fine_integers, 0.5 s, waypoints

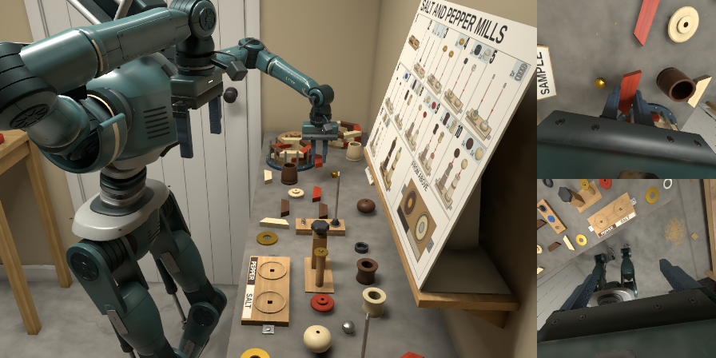R 301 -185 366, 0 0 -100, 0 -100 0, 110. L 400 427 75, 1 0 -100, -97 -23 -1, 23. Base. Camera 646 -853 662, -28 85 -45, 95 31 0
30062,-18466,36629,-31410,-5,5,11000,39971,42662,7526,-24639,19408,-142,2275,0,0,0

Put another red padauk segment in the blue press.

30038,-18454,36697,-31410,-9,-9,11000,30747,49380,9889,-22003,22428,-58,0,-22,36,-2
